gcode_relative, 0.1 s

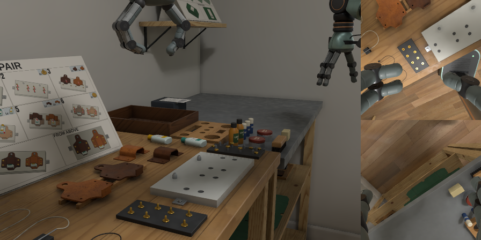R 545 -236 185, 0 0 -100, 0 100 0, 126, tips 0 -75 146, 12 74 147, -12 74 147. L 393 482 292, 0 0 -100, 0 -100 0, 48, tips 0 36 134, 12 -30 131, -12 -30 131. Base. Camera -247 785 326, 85 -48 -22, -49 -87 0

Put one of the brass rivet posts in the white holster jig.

T2 G91 G1 X1.0 Y-0.1 Z-0.2 A0.0 B0.0 C0.0 S40.9
T2 M100 (thumb) 0.0 -0.6 -1.2
T2 M100 (index) 0.0 1.3 -0.3
T2 M100 (middle) 0.0 1.3 -0.3
